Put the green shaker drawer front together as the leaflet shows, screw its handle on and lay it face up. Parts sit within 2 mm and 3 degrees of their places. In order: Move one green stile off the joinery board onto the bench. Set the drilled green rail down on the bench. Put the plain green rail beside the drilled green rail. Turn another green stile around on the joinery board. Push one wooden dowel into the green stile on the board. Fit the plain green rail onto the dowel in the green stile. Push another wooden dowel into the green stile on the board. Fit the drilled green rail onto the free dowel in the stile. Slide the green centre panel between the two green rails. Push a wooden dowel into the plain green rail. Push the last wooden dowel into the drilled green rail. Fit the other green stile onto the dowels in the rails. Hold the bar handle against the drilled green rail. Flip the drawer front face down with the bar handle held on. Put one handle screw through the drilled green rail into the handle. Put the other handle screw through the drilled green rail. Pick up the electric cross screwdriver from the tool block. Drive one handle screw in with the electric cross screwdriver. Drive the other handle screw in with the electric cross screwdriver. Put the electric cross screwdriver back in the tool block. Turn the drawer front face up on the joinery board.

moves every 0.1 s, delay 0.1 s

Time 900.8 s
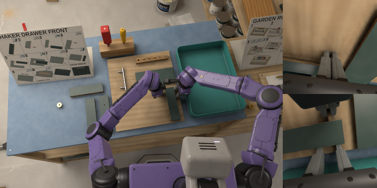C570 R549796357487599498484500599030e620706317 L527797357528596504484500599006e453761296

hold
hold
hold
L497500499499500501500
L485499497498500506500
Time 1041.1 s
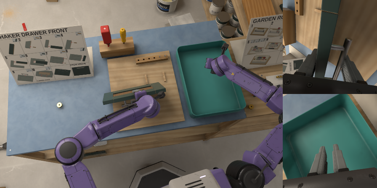C570 R592774390508587549599500483018e641709300 L496771342476584549517554417055e438711272

L504523482522500505500
L504526482524500506500
L504527483524500506500
L504527485524500505500
L503524487521501505500e520512509
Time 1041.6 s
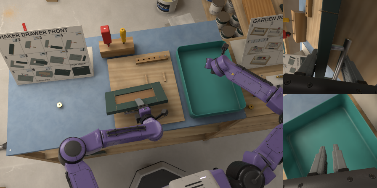C570 R592774389508587549599500483018e641709300 L498781335471561574513579440055e440715272

L502516491514501503500e515512506
Le508505503
hold
hold
L501499499500500500500
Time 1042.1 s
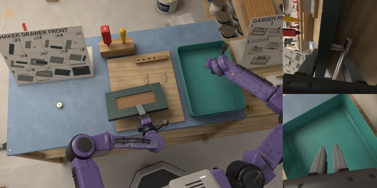C570 R592774389508587549599500483018e641709300 L498787332469544584509589456055e445718275

hold
hold
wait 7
L501499500 B500500501
R498500500 L502499499 B501500503
R495500501500499500500 L503499499500501500500 B502500507
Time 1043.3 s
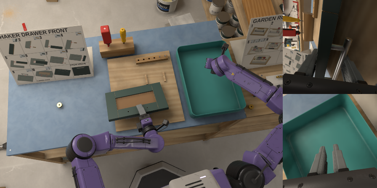C570 R592774389508587549599500483018e641709300 L499787332469544584509589456055e446718275

R492500502 L504499498 B502500510
R490499503500498500500 L505500499500501500500 B502500512
R490499502 L508499498500501500500 B503500514
R491499501 L511499498500502500500 B504500516
R491500501500499500500 L514499499500503500500 B505500518
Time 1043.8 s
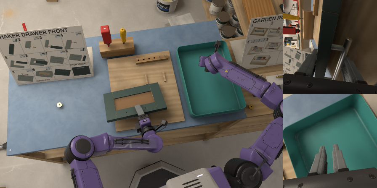C570 R583774393506587550599500488018e636709306 L496788331468544584510590457055e444718273

R492500502 L517499500500503500500 B505500519
R492500501500498500500 L519499500500504500500 B505500521
R493500501 L521499500500504500500 B505500523
R494499500 L523499499500505500500 B506500524
R494499500 L523499500500505500500e510505504 B506500525
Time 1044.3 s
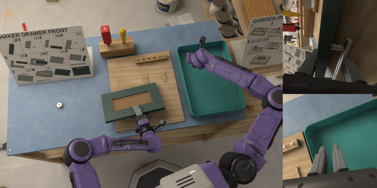C570 R564774399501587550600500498018e624708319 L494787331466544583511590457055e443719270

L525499501500505500500 B506500525
R497500500500499500500 L526499501500505500500 B506500525
R498499500 L527499501499505500500 B506500525
L527499501500506500500 B505500525
L527499501500506500500 B505500524
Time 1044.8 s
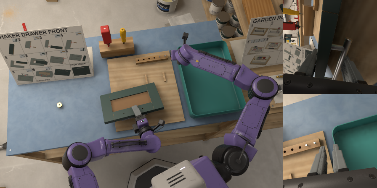C570 R545774404496587550600500508018e612708330 L493787331465544582511589457055e442721267

R501499499 L526499501500506500500 B505500523
R503499499 L526499501500506500500 B505500522
R504500500500501500500 L525499502500506500500 B505500520
R506500500 L524499502500506500500 B505500518
R507500500 L523499502499505500500 B504500516
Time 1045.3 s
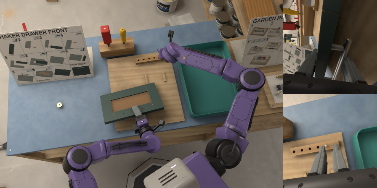C570 R530774406492587549599500515018e603708337 L493788330465544583511590457055e442722264

R508500500500501500500 L520499502500505500500 B503500514
R508499499 L519499502500504500500 B502500511
R509499499501502500500 L516499501500504500500 B502500509
R509499499 L514499501500503500500 B501500507
R509500500500502500500 L510499501500503500500
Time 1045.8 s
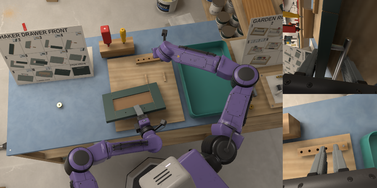C570 R524774407491587549598500517018e600709339 L496788331467544583510589457055e444723263

R510500500 L508499502
R510499500500502500500 L507499501500502500500
R508499500 L506499501
R506499500 L504499500500502500500
hold
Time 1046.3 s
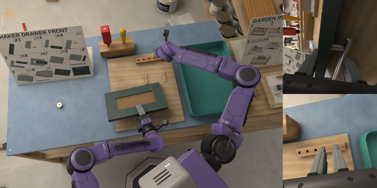C570 R527774407492587549599500516018e602709338 L498788332468544584510590457055e445723264

hold
L500499500
hold
hold
L500500499
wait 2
